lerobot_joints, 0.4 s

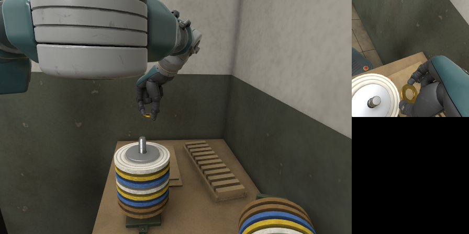R joints 99 73 -102 120 121 -70 -58, 368 -178 312, -5 -6 -100, -18 98 -5, 19, tips 15 23 124, 15 70 125, 6 45 63, -10 43 56, -22 42 51. Torso joints 777. Base. Camera 135 -718 527, 48 80 -36, 86 -50 4
{"j1.pos": 99.2, "j2.pos": 72.6, "j3.pos": -101.6, "j4.pos": 120.5, "j5.pos": 121.3, "j6.pos": -69.5, "j7.pos": -58.3, "grip.pos": 20, "thumb_x.pos": 15.0, "thumb_y.pos": 23.1, "thumb_z.pos": 123.8, "index_x.pos": 15.3, "index_y.pos": 70.3, "index_z.pos": 125.1, "middle_x.pos": 6.2, "middle_y.pos": 44.8, "middle_z.pos": 62.7, "ring_x.pos": -10.3, "ring_y.pos": 43.1, "ring_z.pos": 55.8, "little_x.pos": -21.9, "little_y.pos": 41.8, "little_z.pos": 51.2, "t1.pos": 777.3, "forward.pos": 0.0, "left.pos": 0.0, "turn_left.pos": 0.0}

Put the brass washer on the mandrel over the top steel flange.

{"j1.pos": 98.9, "j2.pos": 75.0, "j3.pos": -102.1, "j4.pos": 120.5, "j5.pos": 126.6, "j6.pos": -77.5, "j7.pos": -74.5, "grip.pos": 5, "thumb_x.pos": 15.7, "thumb_y.pos": 33.6, "thumb_z.pos": 121.9, "index_x.pos": 16.3, "index_y.pos": 60.7, "index_z.pos": 122.6, "middle_x.pos": 6.2, "middle_y.pos": 44.8, "middle_z.pos": 62.6, "ring_x.pos": -10.1, "ring_y.pos": 42.5, "ring_z.pos": 55.9, "little_x.pos": -21.3, "little_y.pos": 41.3, "little_z.pos": 51.6, "t1.pos": 776.5, "forward.pos": 0.0, "left.pos": 0.0, "turn_left.pos": 0.0}
